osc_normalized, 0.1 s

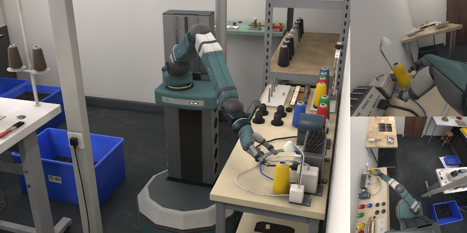R 630 537 871, 10 84 -54, 99 -14 -3, 42, tips 15 8 124, 15 86 125, 6 43 74. Base. Camera 1944 744 1612, -84 -35 -41, -36 93 -4

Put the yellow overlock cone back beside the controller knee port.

[0.069, -0.003, -0.003, -0.011, -0.017, -0.012, 0.13, 0.000, 0.000, 0.000, 0.000, 0.000, 0.000, 0.000, 0.000, 0.000, 0.000, 0.000, 0.000]
